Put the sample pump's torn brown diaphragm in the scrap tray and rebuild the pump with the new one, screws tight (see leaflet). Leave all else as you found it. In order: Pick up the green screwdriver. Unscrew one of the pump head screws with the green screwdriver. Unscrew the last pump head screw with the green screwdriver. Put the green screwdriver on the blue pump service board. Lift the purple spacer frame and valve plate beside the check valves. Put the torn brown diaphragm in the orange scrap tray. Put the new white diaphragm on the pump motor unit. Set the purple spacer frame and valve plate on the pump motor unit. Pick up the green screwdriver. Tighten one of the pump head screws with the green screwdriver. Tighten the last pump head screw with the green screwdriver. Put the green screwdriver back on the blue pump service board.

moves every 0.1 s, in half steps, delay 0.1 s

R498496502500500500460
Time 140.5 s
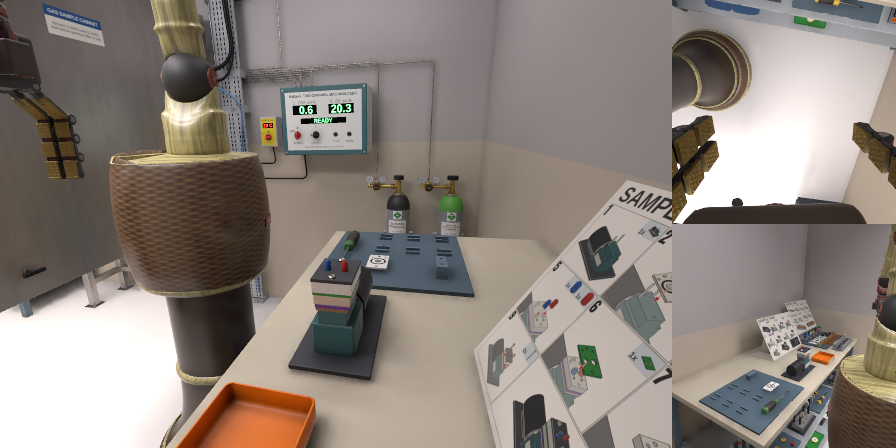C517 R404515354500600499498499400132e407375431

R514500512498496502460
R539506529493488505460
R568512551489480510500
R591516567486474512460
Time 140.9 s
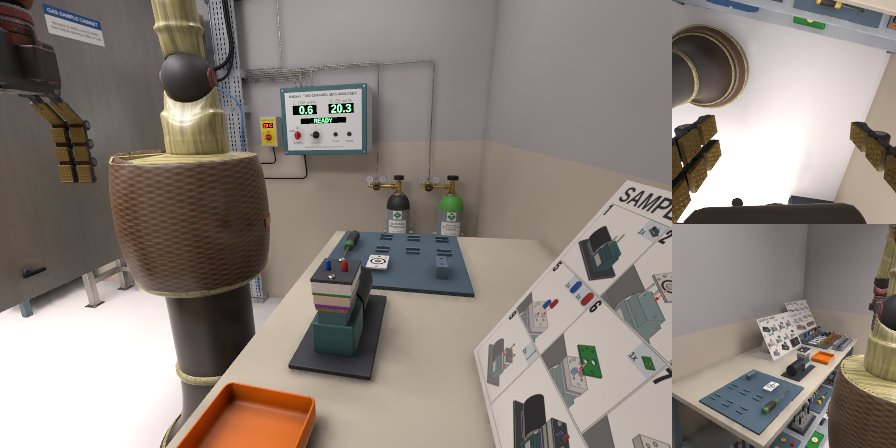C517 R409517357497600496504496400125e409374433

R602520574484470513460
R604522576484470513460
R604522574486470514460
R604522574486468512460
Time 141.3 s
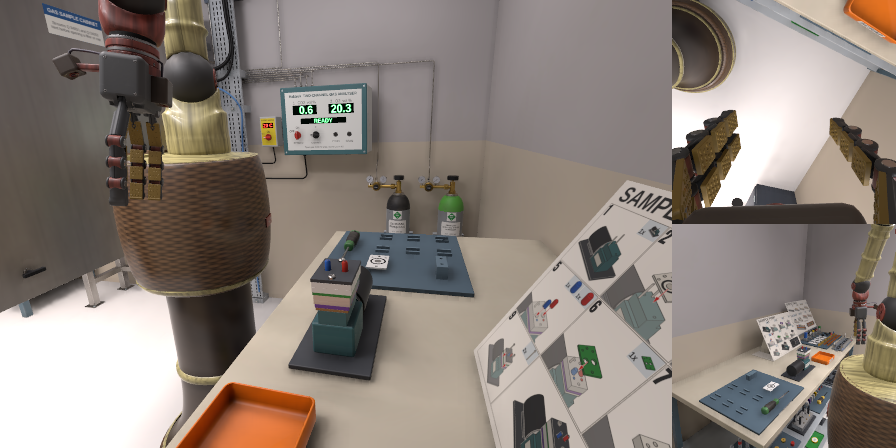C517 R432522373489598483526486404090e419372445

R604522574486468512460
R602522576486468512500
R602522578484468513500
R601524580484470514500
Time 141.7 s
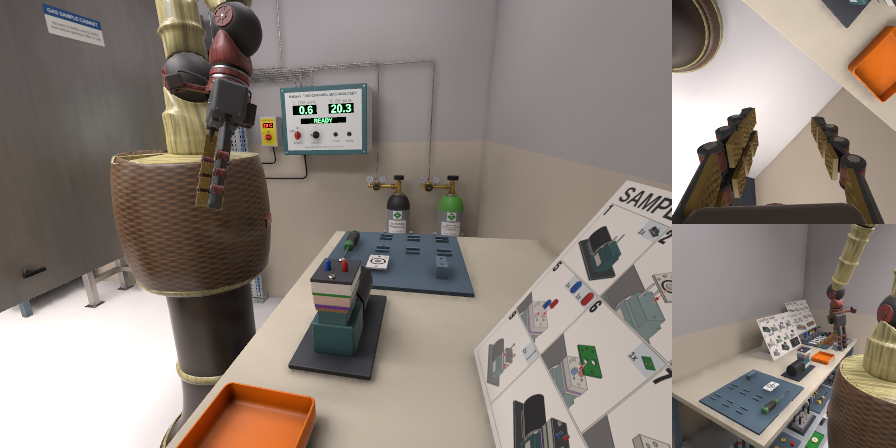C517 R454527388484593468549480415054e428375455

R597526583484470516500
R593528583484470516500
R588530588485470518500
R584530593483470521500
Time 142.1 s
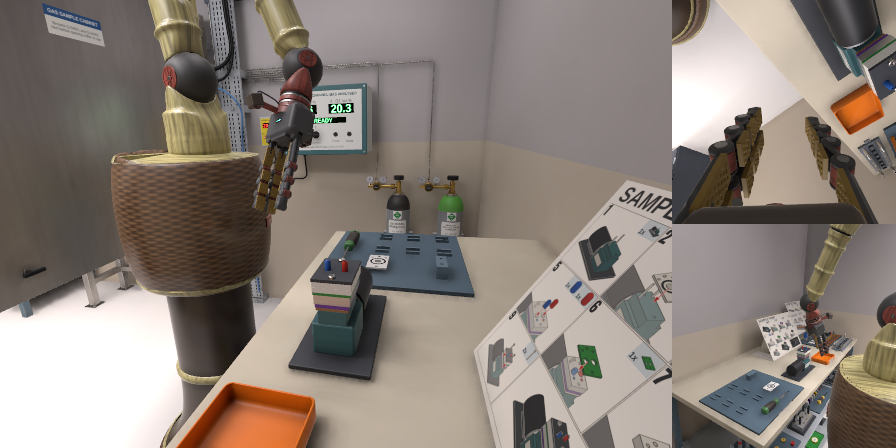C517 R475533406481586453569478431046e440383463

R579532598483472523500
R574534602481474523500
R566536606481474525500
R560538608482474527500
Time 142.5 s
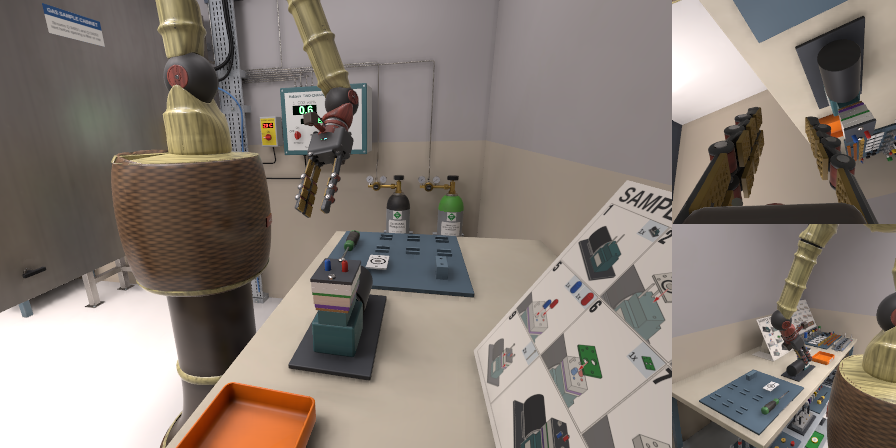C517 R493540428478574437585483450046e460393474

R555540611482476527500
R549540612480478529500
R543540613478480530500
R537542616478480531500
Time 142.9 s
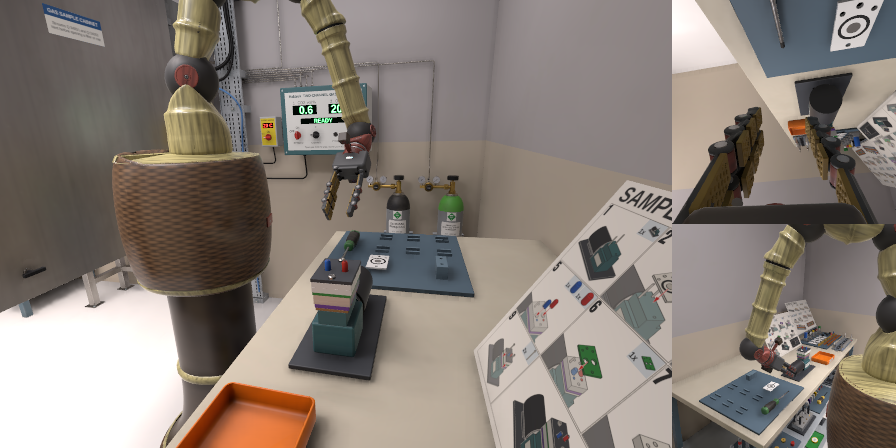C517 R504549452476559423595496468046e479410494

R533544614480482531500
R532542608480482531500
R526536591483486525500
R518526568488490518500
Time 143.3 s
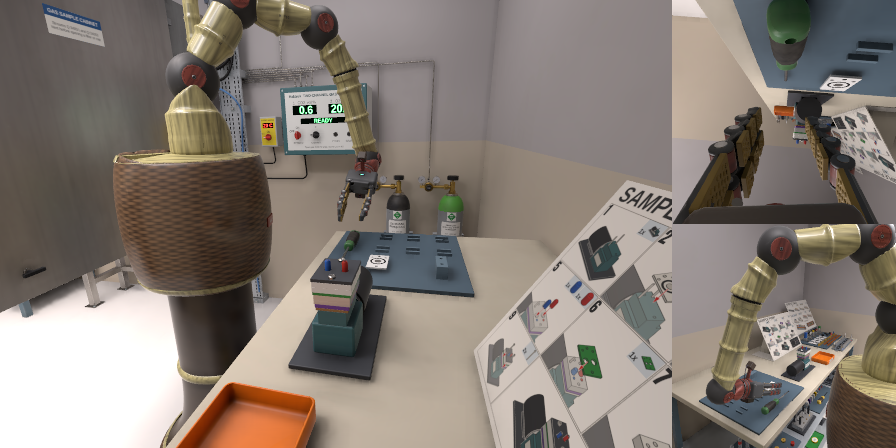C517 R512558477476540411597514480046e490432517

R509514537494494511500
R502504512
R498498498500500502500
hold
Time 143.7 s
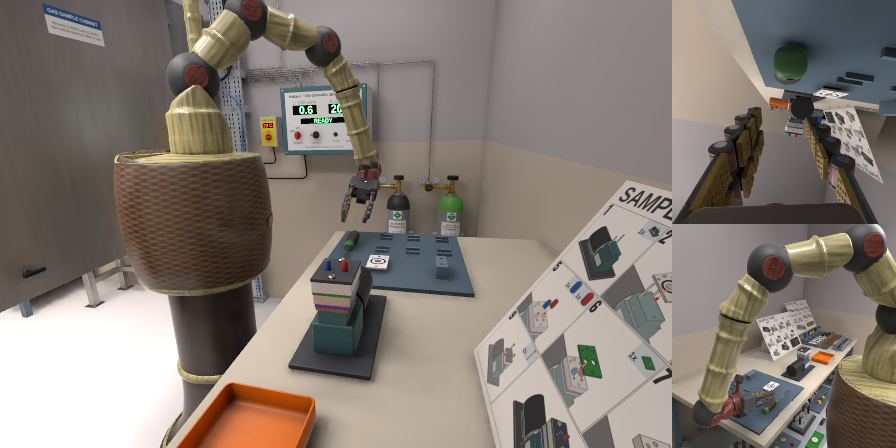C517 R514561484477534409597519483046e492442526

R498498498
hold
hold
R497496496
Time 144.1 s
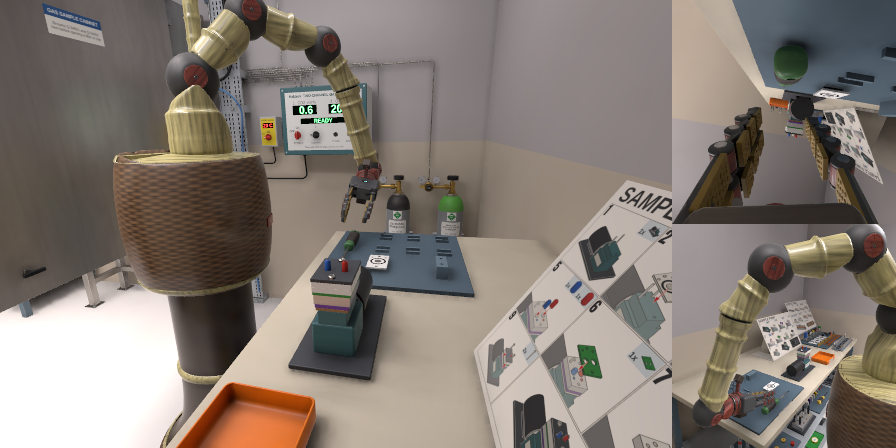C517 R514561484477534409597520483046e492442526

R497494496
hold
hold
R495500497
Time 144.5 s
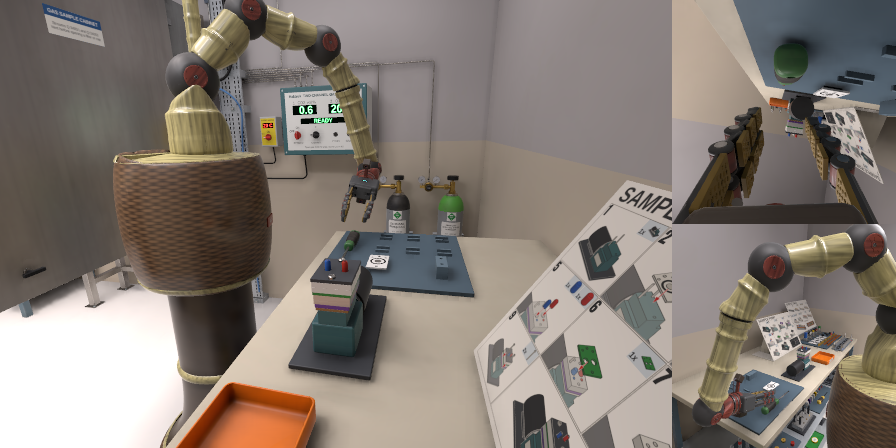C517 R514561484477534409597520483046e492442526

R493514493
R488530488
R488536486
R492534485
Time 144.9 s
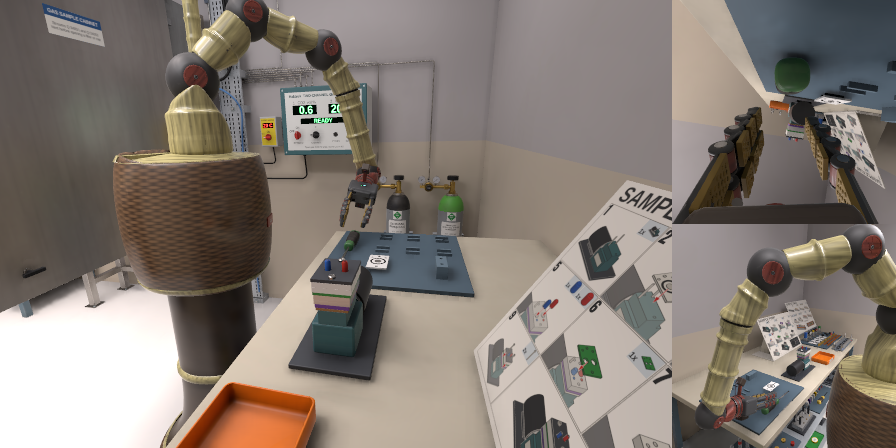C517 R513565483477534409597520483046e492445526

R494532487
R494532489
R495530491
R495526491
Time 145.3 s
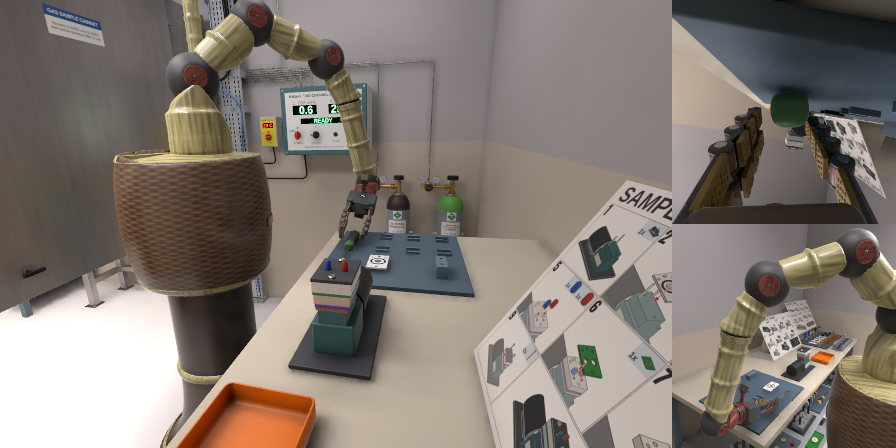C517 R512573480477534409597520483046e494451525

R497514492
hold
hold
R498496498500498500460
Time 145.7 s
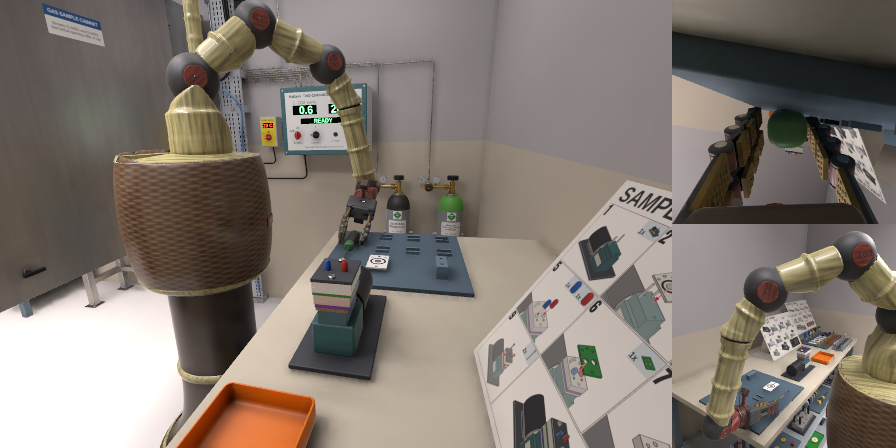C517 R512576479477534409597520483046e495455525

R498498498500500500460
R498498498500500500460
Re494506499
R498496498502500500460
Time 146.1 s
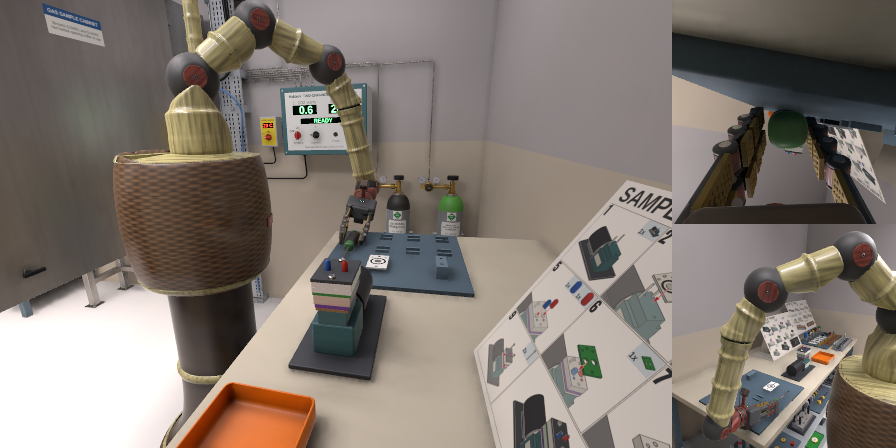C517 R512576479477534409597520483037e495455525

hold
R498496498500500500500
hold
hold
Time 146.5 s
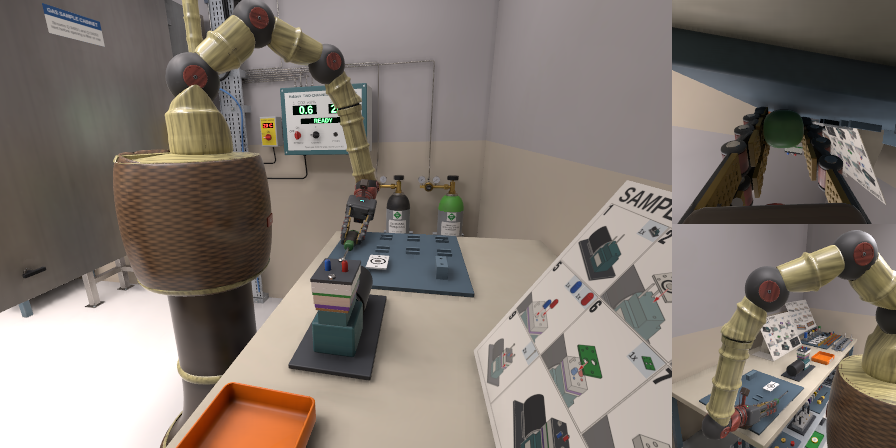C517 R512576479477534409597520483031e494454525

hold
hold
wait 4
R497496496
hold
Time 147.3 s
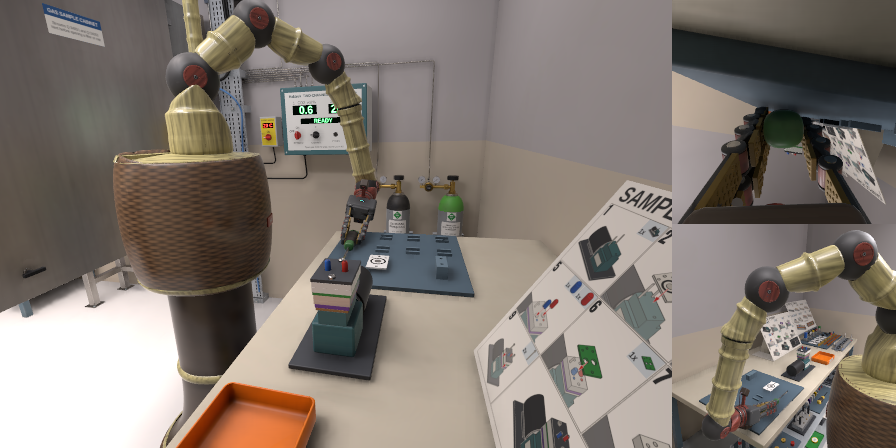C517 R512576479477534409597520483030e494454525

hold
hold
R500470498500500498500
R503442495501504496500
R519424489506512487500
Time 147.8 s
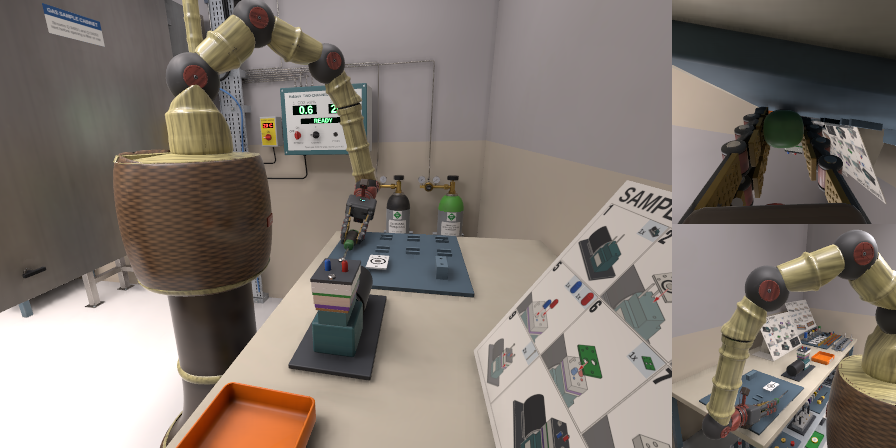C517 R512574479477534409597519483030e494453524

R535422479511522478500
R554422470515534467500
R567424464520540459500
R571426461522542454500
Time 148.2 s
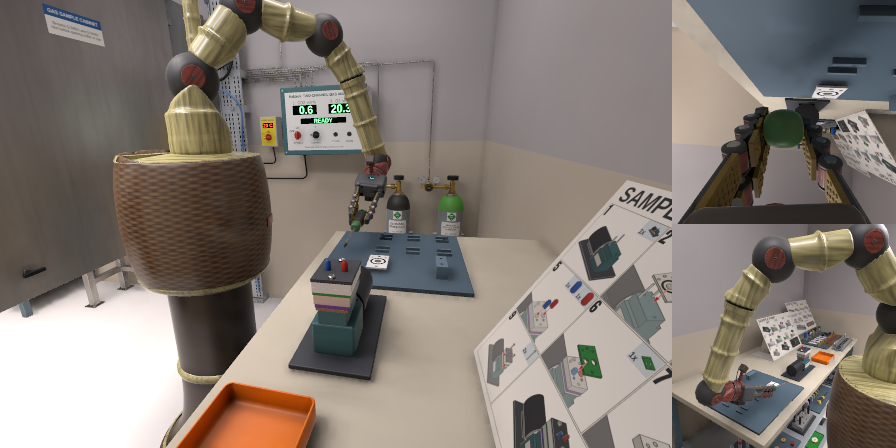C517 R519558475470546416595506470030e494434515

R565426458520542455500
R556430455520542455500
R551436450520540455500
R544440445522540456500
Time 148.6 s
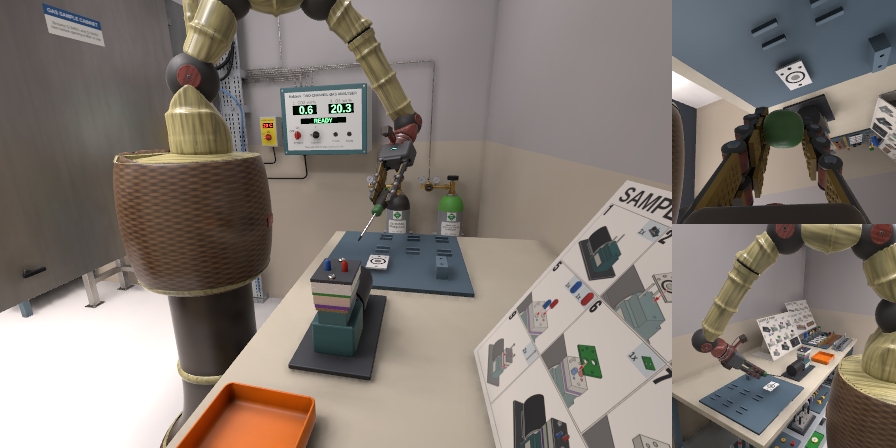C517 R534544467466569436579483441030e490416497

R540442442522542456500
R540442442522542454500
R540444442522542454500
R538446442522542454500
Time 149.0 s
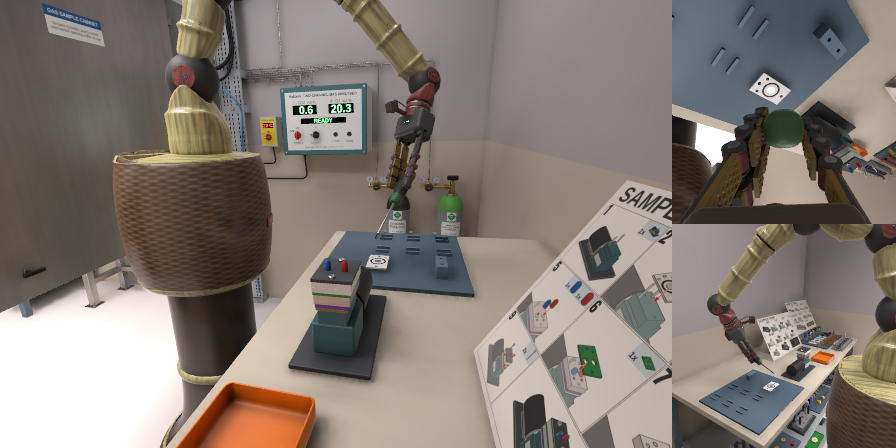C517 R543532455476587458549474417030e481402482

R538450442520542457500
R535464446520542457500
R531480447522540454500
R525494450522540454500
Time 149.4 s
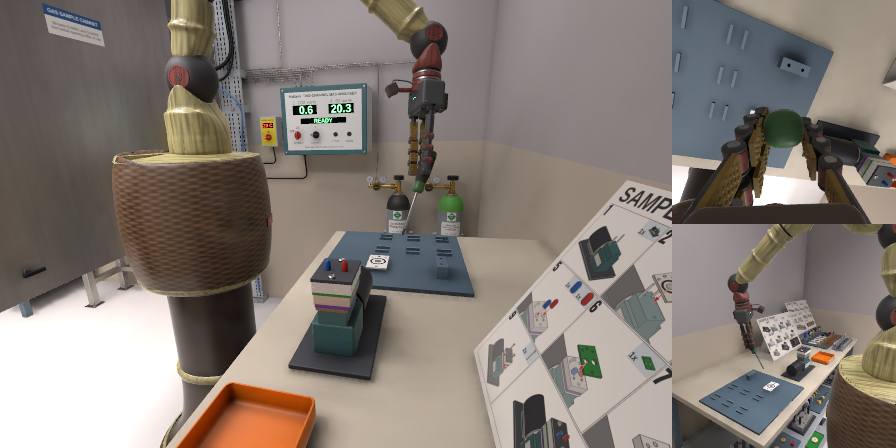C517 R552522443497597478512478403030e470393471

R522502454520538459500
R515514463515532467500
R510524474511522476500
R504534489504512485500
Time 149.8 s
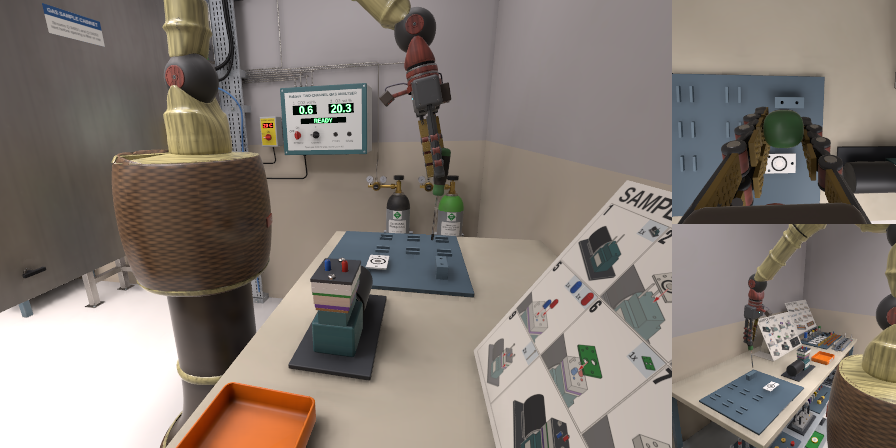C517 R557523432522597490480494402030e463391464

R500538498501504494500
R498524502
hold
R496496503
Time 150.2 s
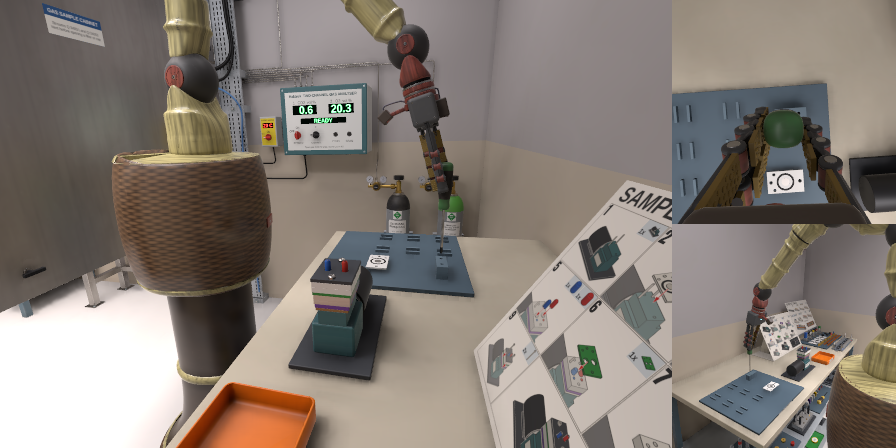C517 R558530430527596491474498403030e465394462

R494496503
hold
hold
R499498504
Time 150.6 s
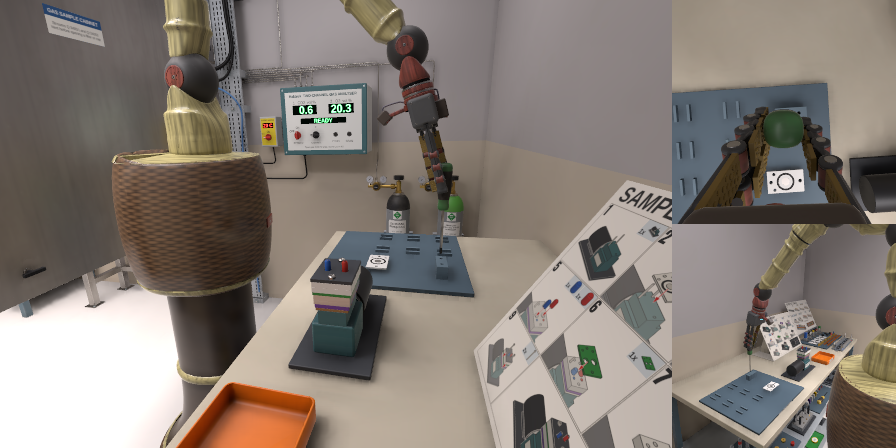C517 R558530431527596491475498403030e465394462

hold
hold
hold
R498496500
R500500498502500498500
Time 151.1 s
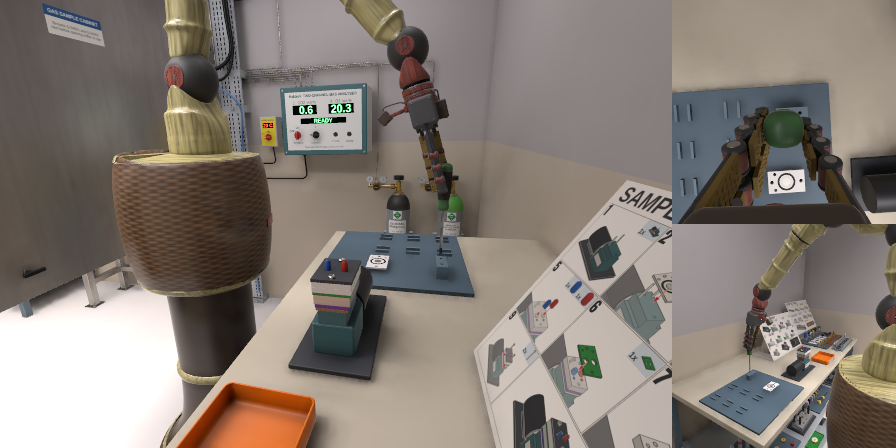C517 R558530431527596491475498403030e465394462

R502502498
R501504496502500498500
R500504498500500498500
R498506500500500498500
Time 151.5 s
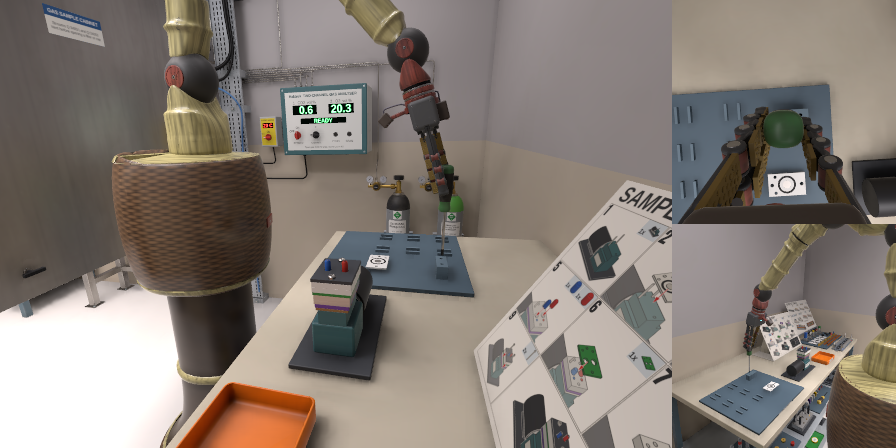C517 R559531430528596492475499403030e465395462

R498508502
R498508502
R498506500
R498496500
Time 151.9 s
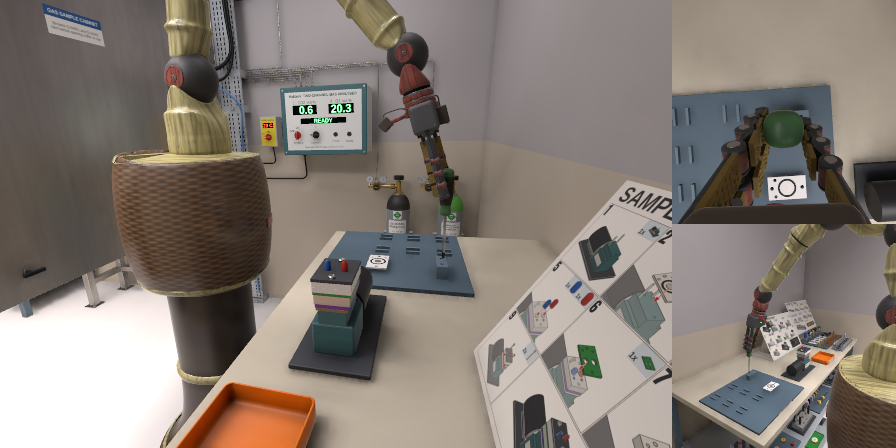C517 R559533430529595491475499403030e466396461

hold
hold
hold
hold
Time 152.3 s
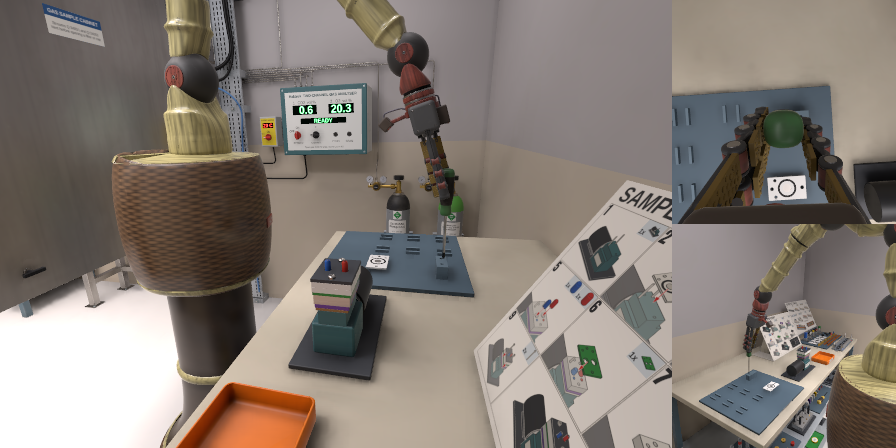C517 R559533430529595492475499403030e466396461

hold
R496494501
R496490501
R498488502
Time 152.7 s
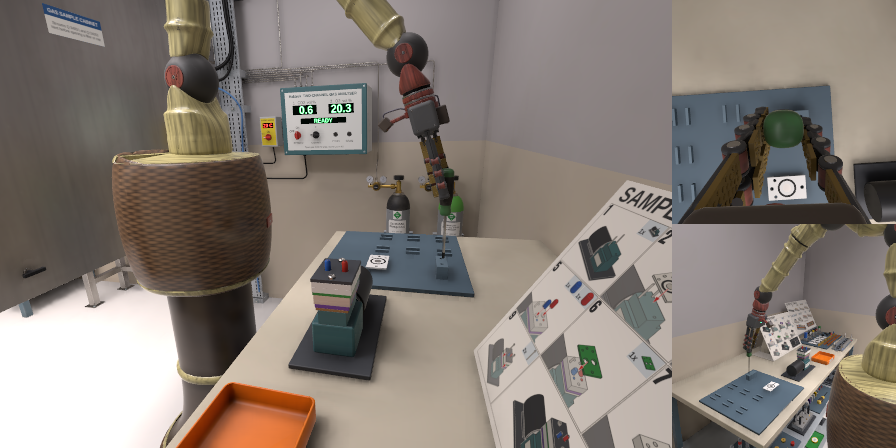C517 R559533430529595492475499403030e466396461

R498492502
R498498500
R498504500
R498508500
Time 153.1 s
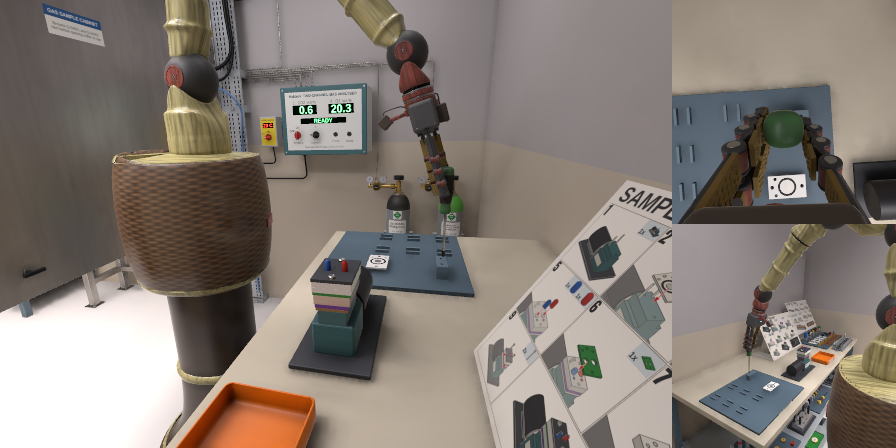C517 R559532430529595491475499403030e466395461

R496508503
R498496500
R496496501
R498496500
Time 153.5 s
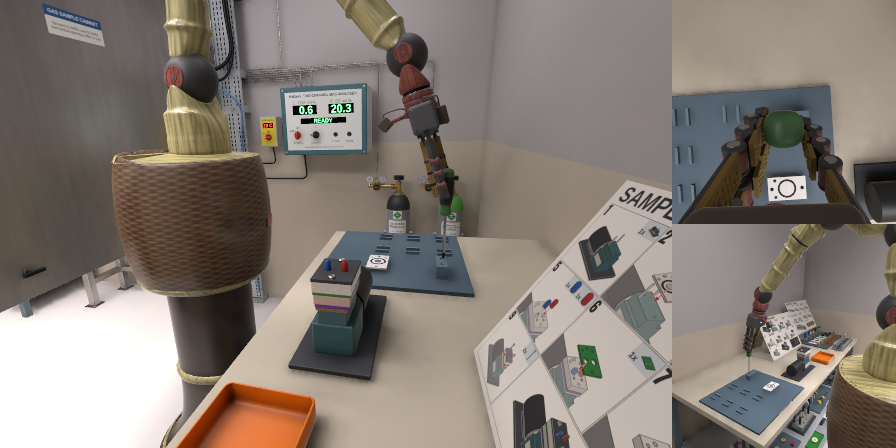C517 R559533430529595491475499403030e466396461

hold
hold
hold
hold
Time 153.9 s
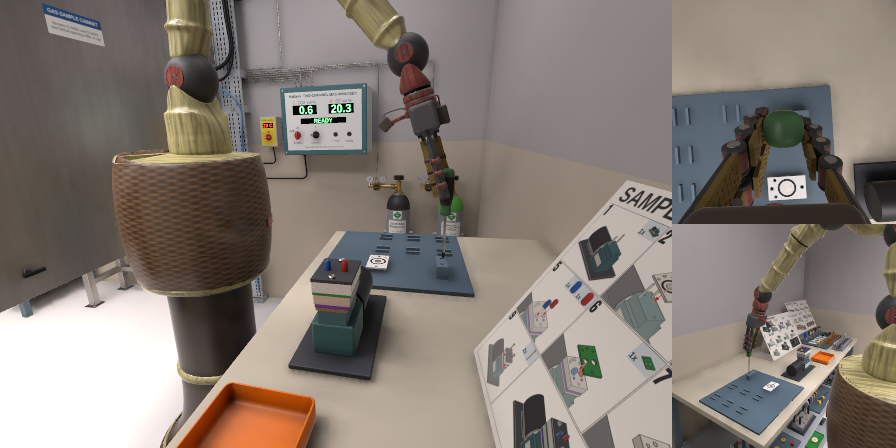C517 R559533430529595492475499403030e466396461

R496492501
R496488501
hold
R498494502
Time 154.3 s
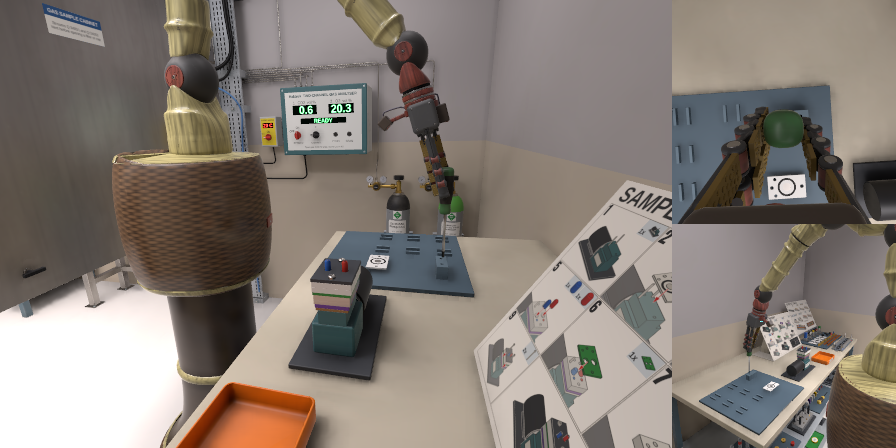C517 R559532430529595492475499403030e466395461

R498502502
R498506500
R498508500
R498506500
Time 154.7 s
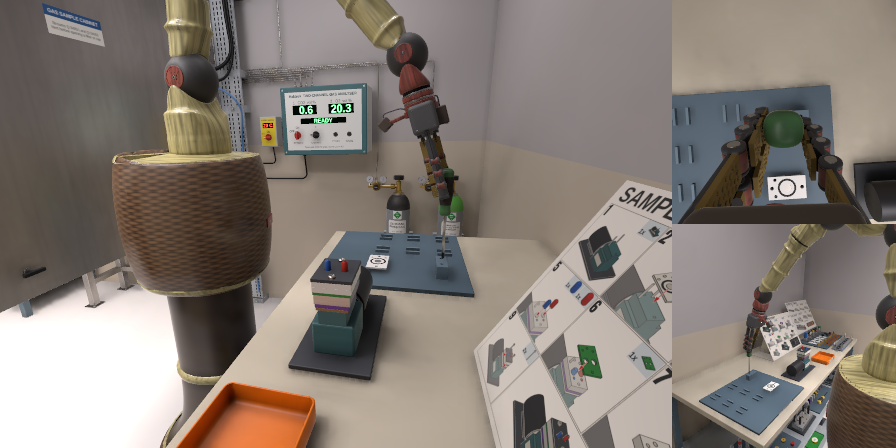C517 R559533430529595491475499403030e466396461

R496496501
hold
hold
hold
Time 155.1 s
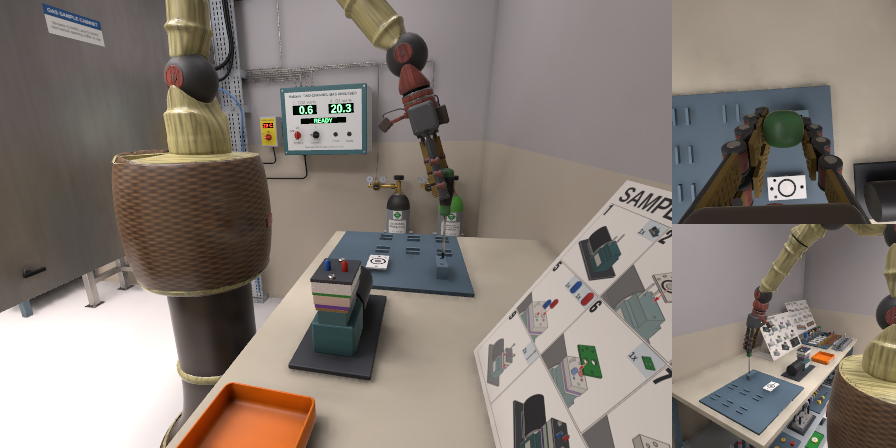C517 R559533430529595492475499403030e466396461

hold
hold
R498494502
R498492502500500502500
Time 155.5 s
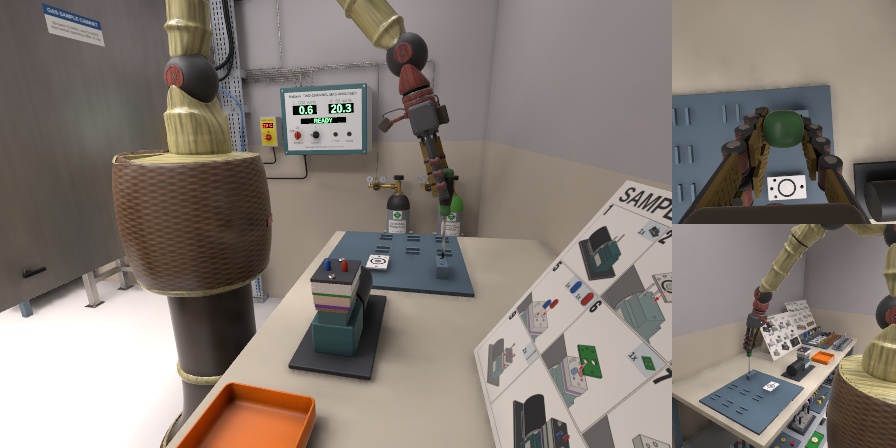C517 R559533430529595492475499403030e466395461

R498492500501500504500
R496498501
R496504501
R496506501
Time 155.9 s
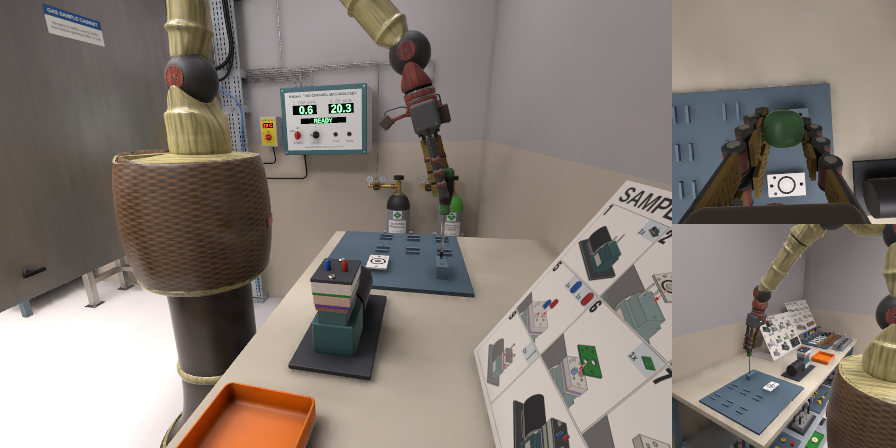C517 R559533430527596492475499403030e467395461

R498506500
R498508502
R498508502
R498506500
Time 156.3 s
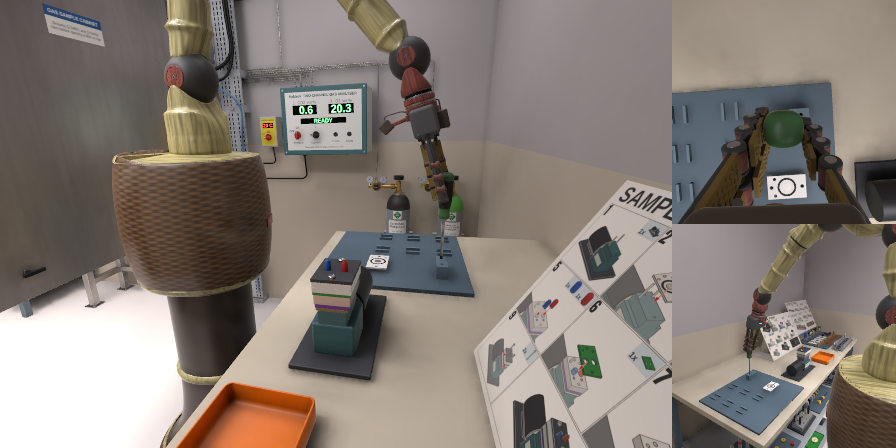C517 R559535430527596492475499403030e468397461

R498506500
R498506500
R498506500
R498506500
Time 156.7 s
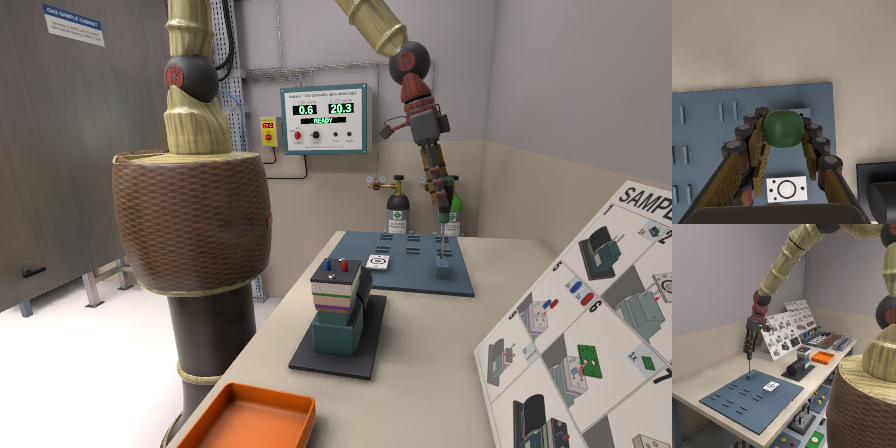C517 R559537430527596492475499403030e469398460

R496508501
R496508503
R498506502
R498506500
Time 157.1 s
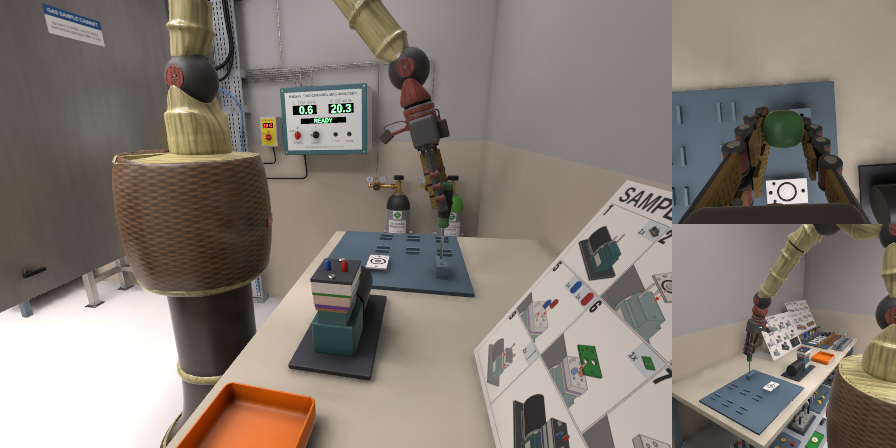C517 R559540430527596492475499403030e470399460

R498504500
hold
R498496500
hold
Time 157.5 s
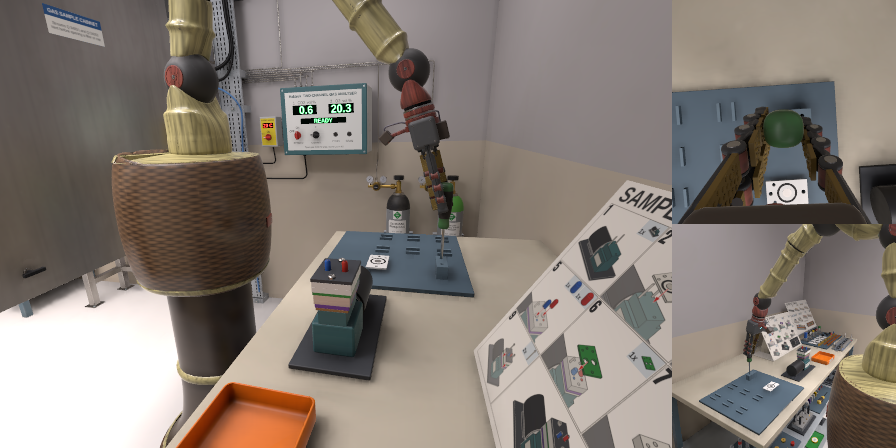C517 R559540430527596492475499403030e470400460

hold
hold
hold
hold
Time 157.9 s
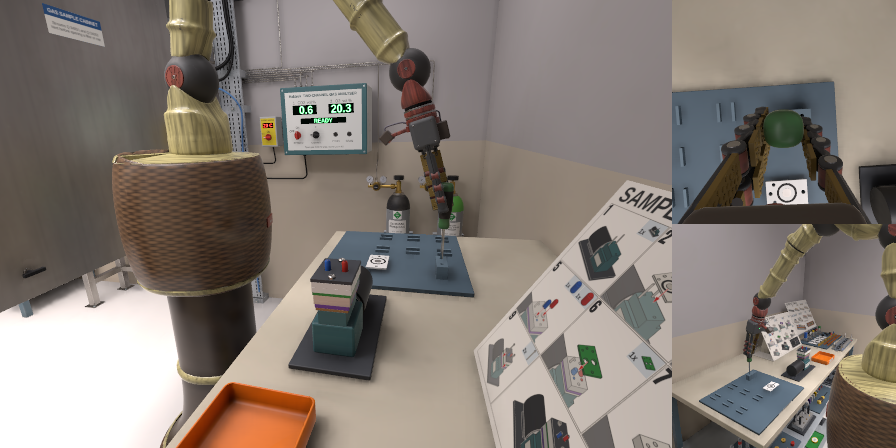C517 R559540430527596492475499403030e470400460

R496496503500500500517
hold
hold
R498496500
hold
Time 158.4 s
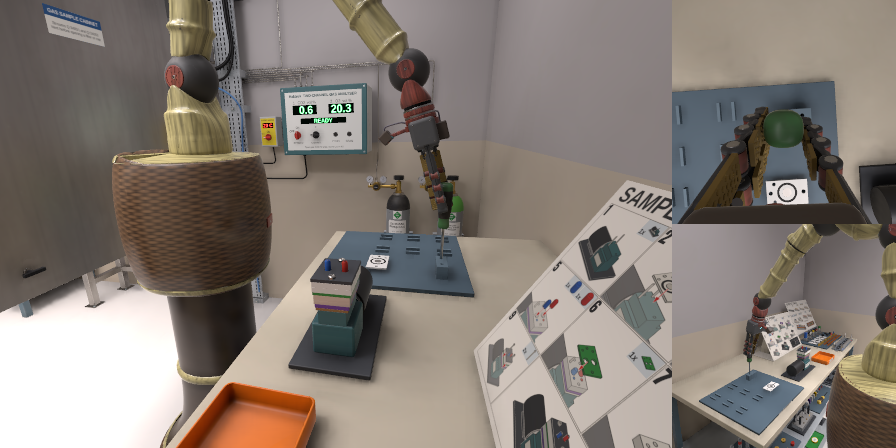C517 R559540430527596492475499403033e470399460

hold
hold
hold
R498498500501500506500
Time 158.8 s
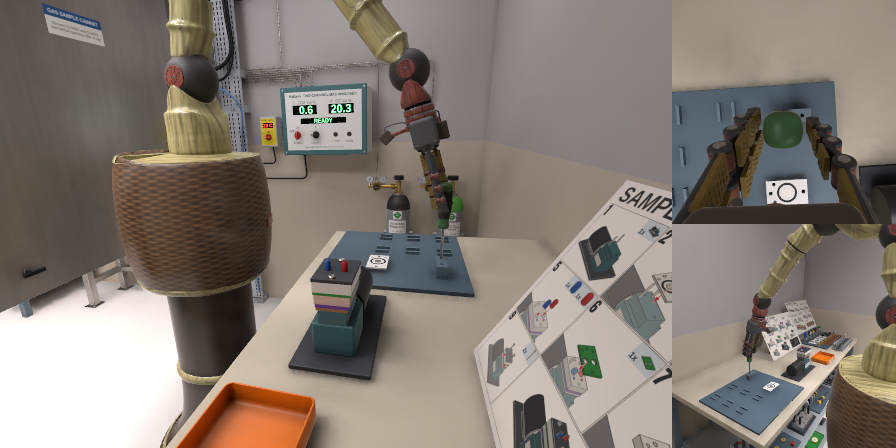C517 R559540430527596492475499403047e470399460

R502500500504500516500
R506500499507500523500
R508500499508500527500
R506500497508500525500
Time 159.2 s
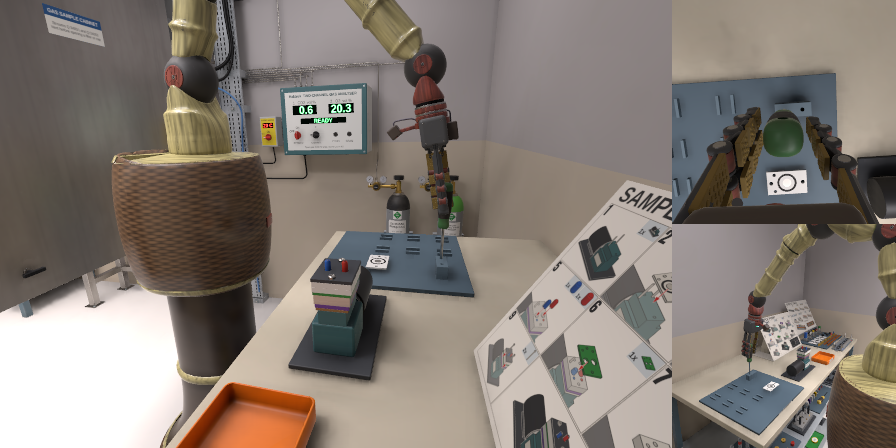C517 R560541430515599496475500403048e475402459

R504500497507500523500
R502498500505500518500
hold
hold
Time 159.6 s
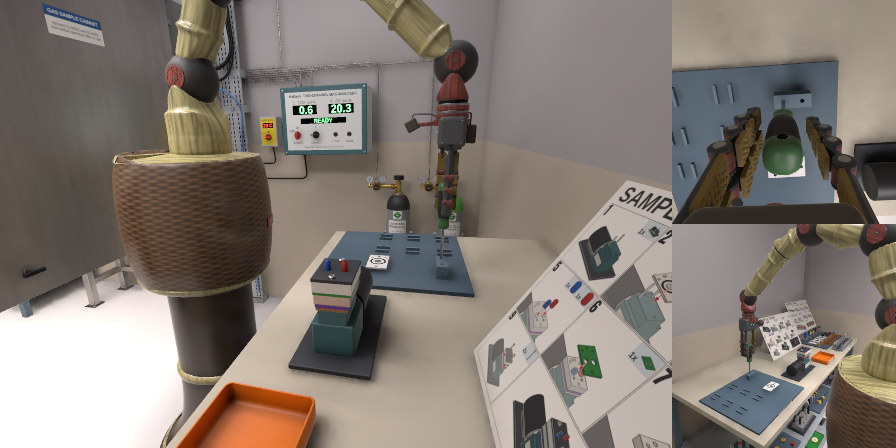C517 R562542430500600500475500403048e483407456

hold
hold
R496498503
R494498503500500498460
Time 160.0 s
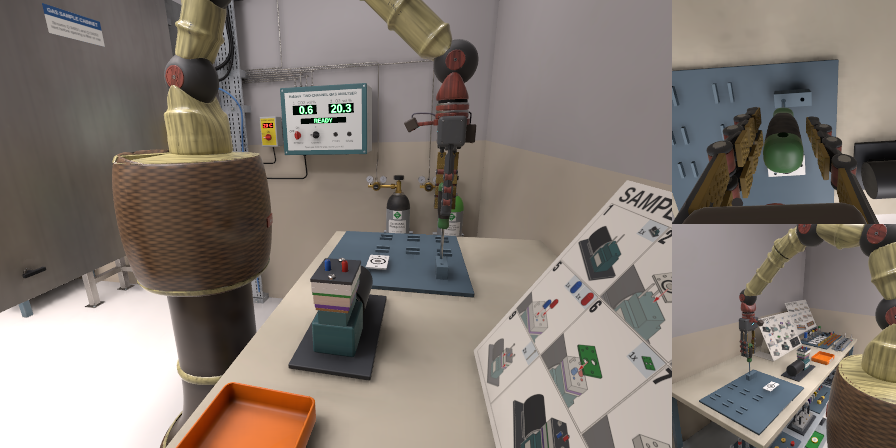C517 R561541430500600500475500403048e483407456

R494496503500500498460
R496494503500500498460
hold
hold
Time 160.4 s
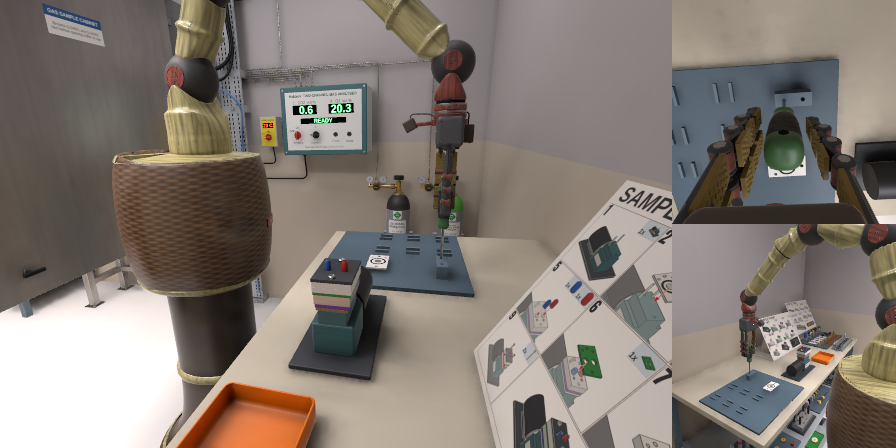C517 R561541430501600500475500403045e482406456

R498498500500500500460
R498496500500500500466
hold
hold
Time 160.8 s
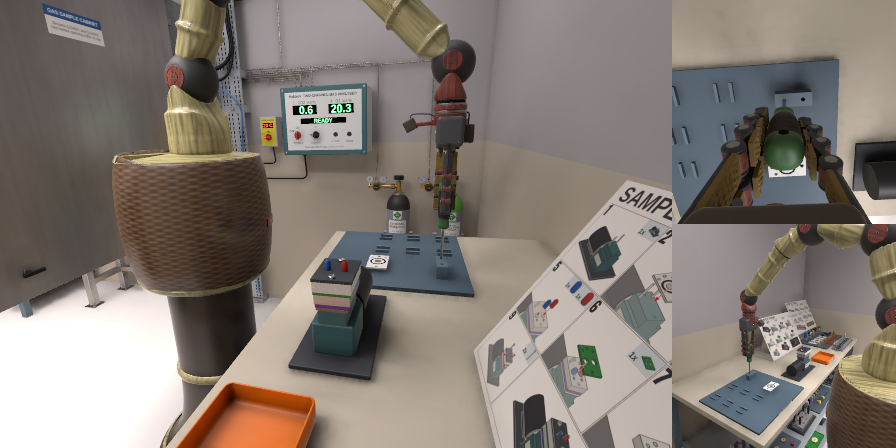C517 R561541430501600500475500403031e482406456

hold
hold
hold
hold
R496472503
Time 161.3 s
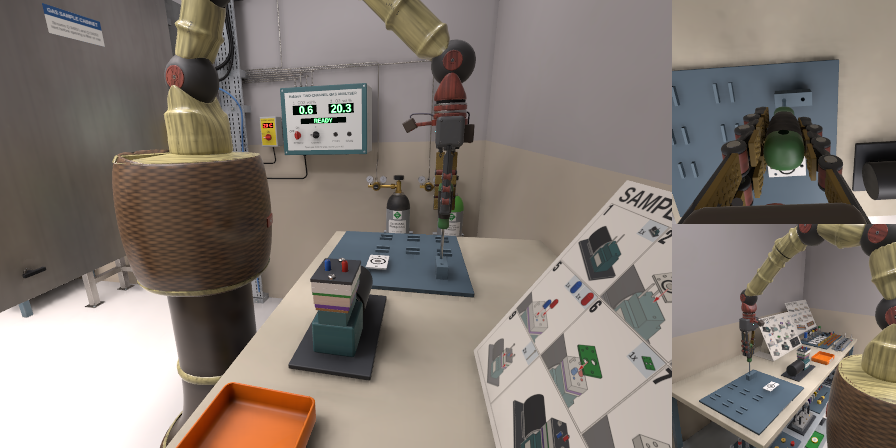C517 R561541430501600500475500403030e482406456

R496446503
R496428501500502500500
R492430499500506500500
R486440490500522500500
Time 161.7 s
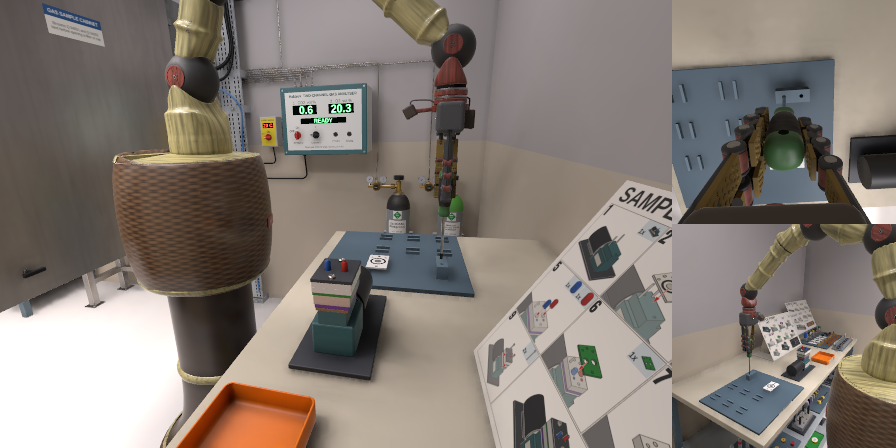C517 R561533430501600500474500403030e479401457

R479452481500542502500
R467454470500562502500
R460448461500578502500
R453442454500588500500
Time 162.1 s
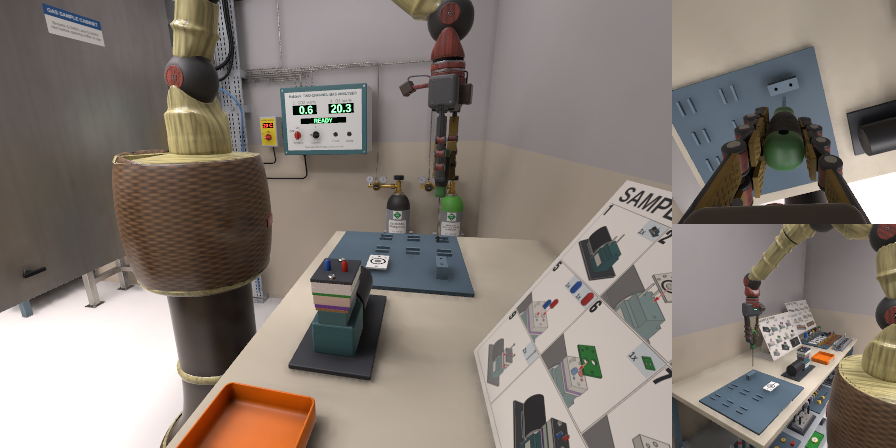C517 R556522426501600499448500415030e473395457

R449438453500596502500
R446440451500600502500
R446446449500600502500
R442460446500598502500
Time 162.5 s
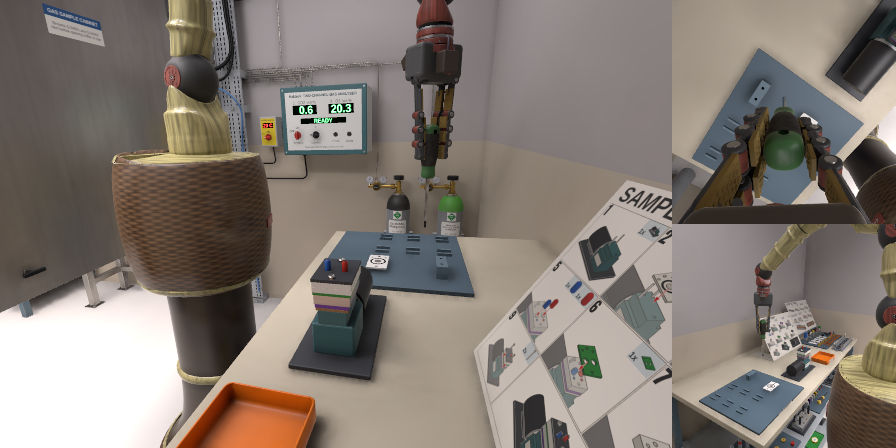C517 R546510416501600500405501468030e464388455

R437474443500600502500
R434482439498600502500
R434482437498600502500
R432482439498598502500
